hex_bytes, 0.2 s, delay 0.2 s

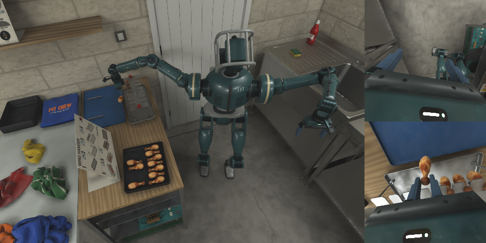R -525 1015 1258, 0 100 -1, -31 1 95, 23. L 617 900 703, 0 100 0, -99 0 11, 110. Base. Camera 1998, -4 73 68, 100 6 0

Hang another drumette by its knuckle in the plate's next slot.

7FC807806800800800CCA800800800800800800000800800800
